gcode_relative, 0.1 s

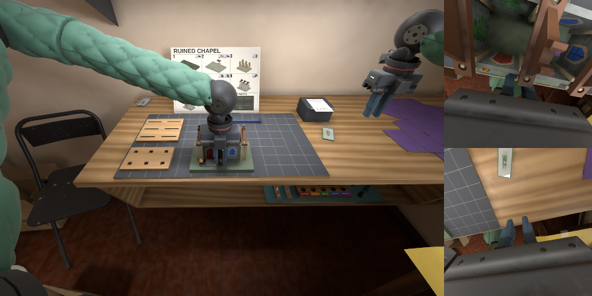R 728 -320 181, 0 0 -100, 22 -98 0, 19. L 559 117 52, -1 0 -100, 23 -97 0, 15. Camera 145 17 463, 74 17 -65, 22 -98 0

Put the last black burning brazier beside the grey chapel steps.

T2 G91 G1 X-0.2 Y0.0 Z-0.4 A0.0 B0.0 C0.0 S0.0
